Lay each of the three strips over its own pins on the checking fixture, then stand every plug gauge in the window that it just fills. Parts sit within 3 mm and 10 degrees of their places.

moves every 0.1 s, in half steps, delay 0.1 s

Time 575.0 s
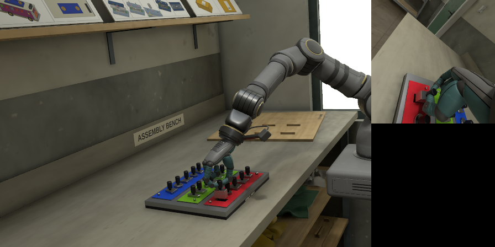C512 R513596499497600498411496454003t515527590i515547592m505538552e587530572

R501504501
R501506501
R501508501
R501510501
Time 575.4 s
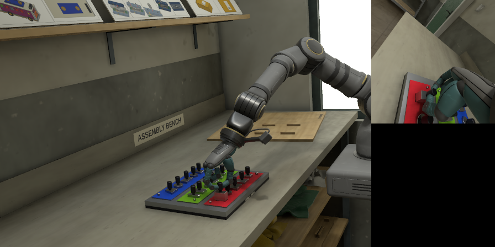C512 R513598499496600497411495455003t515527590i515547592m505538552e588529571

R501512501
R501512501
R500512503
R500510503
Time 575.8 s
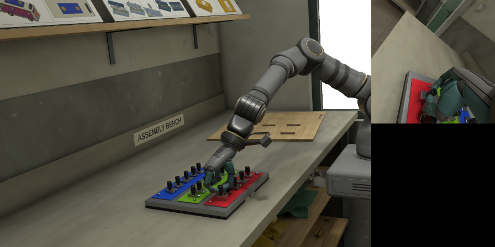C512 R513599499496600497411495455003t515527590i515547592m505538552e587530571

hold
hold
R501498501
hold
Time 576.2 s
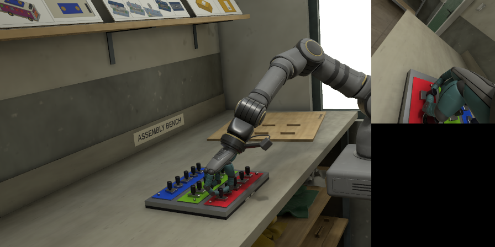C512 R513601500496600497411495455003t515527590i515547592m505538552e587530571

hold
Rt500503499i501497498
Rt500501500i500499500
Rt500499500i500501500
Rt500498500i500502500
Rt500497500i500502500
Rt500497500i500503499
Rt500494500i499508500m500499504
Rt500497500m500498506
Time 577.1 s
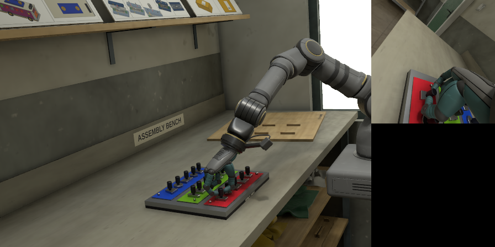C512 R513601499496600497411495455008t515523590i515550592m505538552e587530571

Rt500499500i499505500m500499507
Rm500500506
R501488501
R501470501m500500503
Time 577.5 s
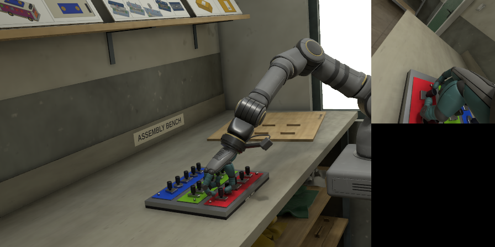C512 R513601499496600497411495455013t515521590i514557592m505537560e587530571

R500442506
R501416513
R505410543e525472540
R512424584
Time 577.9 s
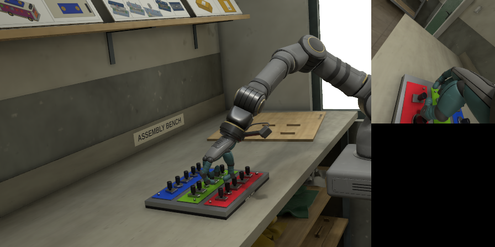C512 R513592500496600497411495455013t515521590i514557592m505536562e589528572

R517446623
R521466645
R522476654
R525482657e568484599
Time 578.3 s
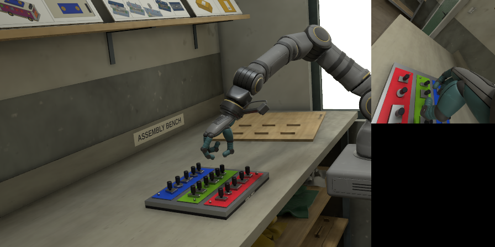C512 R516583519495600497411494455013t515521590i514557592m505536562e596521584

R523484659
R523484659
R523482659
R523482659
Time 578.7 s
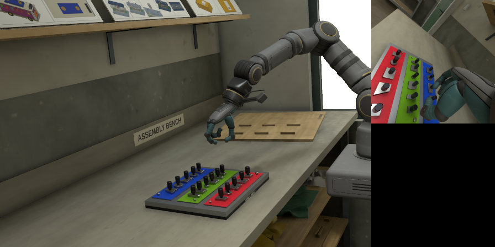C512 R519581541495600497411495455013t515521590i514557592m505536562e608519599

R523482659e565534587
R523484659e561542583
R520484653e557546573
R519484640
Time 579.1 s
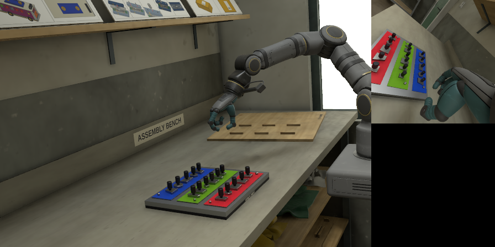C512 R523578570496600497411495455013t515521590i514557592m505536562e618524613

R517488620
R514490595
R509494567
R505496537
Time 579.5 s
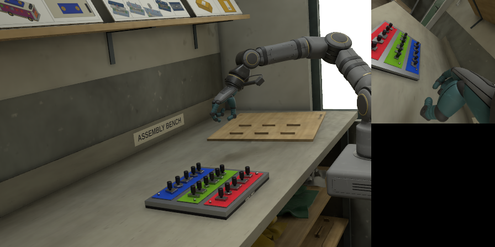C512 R526576589496600497411495455013t515521590i514557592m505536562e626530621

hold
hold
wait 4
R500500497
hold
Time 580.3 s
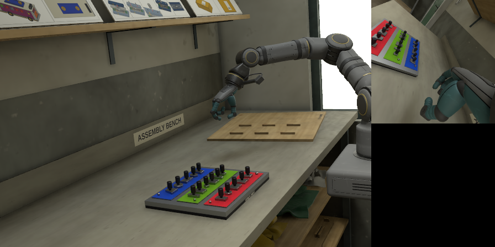C512 R526575592496600497411495455013t515521590i514557592m505536562e627531623

hold
hold
hold
hold
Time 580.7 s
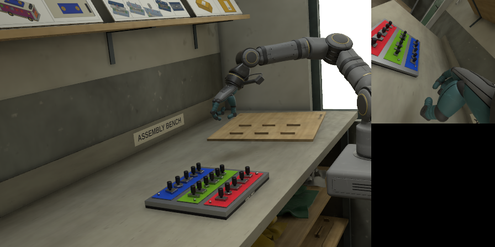C512 R526575592496600497411495455013t515521590i514557592m505536562e627531622

hold
hold
hold
hold
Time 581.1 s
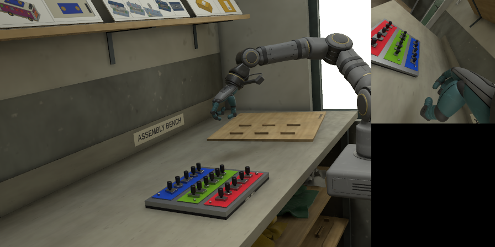C512 R526575592496600497411495455013t515521590i514557592m505536562e627531622

done
